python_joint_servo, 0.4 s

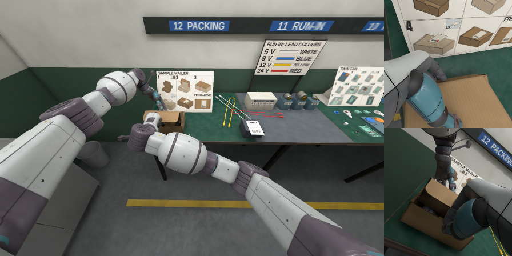R joints 66 5 -68 102 -17 -94 69, 703 199 124, 42 -3 -91, 90 -6 42, 0, tips 21 48 153, 25 65 155, 9 53 89. L joints 96 24 -71 35 99 -84 26, 888 192 112, -61 -53 -59, -71 4 70, 64, tips 21 -1 153, 21 -116 155, 9 -54 93. Torso joints 482. Base. Head 0 46. Camera 195 1 647, 69 0 -72, 0 -100 0
right.servo_j([1.155, 0.087, -1.190, 1.779, -0.292, -1.635, 1.205])
right.gripper.move(0.000)
right.move_thumb(0.021, 0.048, 0.153)
right.move_index(0.025, 0.065, 0.155)
right.move_middle(0.009, 0.053, 0.089)
left.servo_j([1.678, 0.412, -1.246, 0.606, 1.728, -1.464, 0.459])
left.gripper.move(0.064)
left.move_thumb(0.021, -0.001, 0.153)
left.move_index(0.021, -0.116, 0.155)
left.move_middle(0.009, -0.054, 0.093)
torso.move(0.482)
base.move(0.000, 0.000, 0.000)
head.move(0.002, 0.802)

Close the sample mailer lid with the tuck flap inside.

right.servo_j([1.142, 0.088, -1.178, 1.712, -0.275, -1.563, 1.208])
right.move_thumb(0.021, 0.052, 0.152)
right.move_index(0.025, 0.061, 0.154)
right.move_middle(0.009, 0.054, 0.085)
left.servo_j([1.678, 0.413, -1.246, 0.608, 1.728, -1.461, 0.460])
left.gripper.move(0.063)
left.move_thumb(0.021, -0.002, 0.153)
left.move_index(0.022, -0.115, 0.155)
left.move_middle(0.009, -0.055, 0.092)
